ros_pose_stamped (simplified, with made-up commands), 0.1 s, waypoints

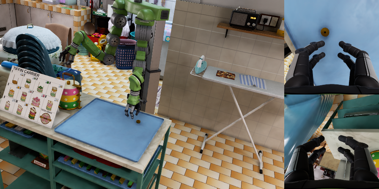R 518 -267 991, 51 -9 -85, -39 86 -32, 35, tips 18 -26 147, 18 25 146, -18 25 146, -18 -26 146. L 289 496 887, 0 0 -100, 87 49 0, 36, tips 19 26 147, 18 -26 147, -18 -26 147, -18 26 147. Base. Camera 1039 1682 1761, -50 -74 -46, -85 51 11
right_pose: {position: {x: 0.5179, y: -0.2666, z: 0.9906}, orientation: {x: -0.239, y: 0.933, z: -0.111, w: 0.247}}
right_gripper: {position: 0.0352}
right_thumb: {thumb_x: 0.0184, thumb_y: -0.0257, thumb_z: 0.1468}
right_index: {index_x: 0.0184, index_y: 0.0254, index_z: 0.1464}
right_middle: {middle_x: -0.0184, middle_y: 0.0254, middle_z: 0.1464}
right_ring: {ring_x: -0.0184, ring_y: -0.0255, ring_z: 0.1464}
left_pose: {position: {x: 0.2891, y: 0.4964, z: 0.8871}, orientation: {x: 0.505, y: 0.863, z: 0.002, w: 0.001}}
left_gripper: {position: 0.0360}
left_thumb: {thumb_x: 0.0187, thumb_y: 0.0260, thumb_z: 0.1467}
left_index: {index_x: 0.0184, index_y: -0.0260, index_z: 0.1467}
left_middle: {middle_x: -0.0184, middle_y: -0.0261, middle_z: 0.1468}
left_ring: {ring_x: -0.0184, ring_y: 0.0261, ring_z: 0.1467}
base: {forward: 0.0000, left: 0.0000, turn_left: 0.000}

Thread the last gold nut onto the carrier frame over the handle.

right_pose: {position: {x: 0.5165, y: -0.2656, z: 0.9917}, orientation: {x: -0.239, y: 0.932, z: -0.111, w: 0.248}}
right_gripper: {position: 0.0356}
right_thumb: {thumb_x: 0.0184, thumb_y: -0.0259, thumb_z: 0.1468}
right_index: {index_x: 0.0184, index_y: 0.0258, index_z: 0.1464}
right_middle: {middle_x: -0.0184, middle_y: 0.0258, middle_z: 0.1464}
right_ring: {ring_x: -0.0184, ring_y: -0.0259, ring_z: 0.1465}
left_pose: {position: {x: 0.2880, y: 0.4973, z: 0.8869}, orientation: {x: 0.505, y: 0.863, z: 0.002, w: 0.001}}
left_index: {index_x: 0.0184, index_y: -0.0257, index_z: 0.1466}
left_middle: {middle_x: -0.0184, middle_y: -0.0262, middle_z: 0.1467}
left_ring: {ring_x: -0.0184, ring_y: 0.0262, ring_z: 0.1467}
base: {forward: 0.0141, left: -0.0092, turn_left: 0.062}
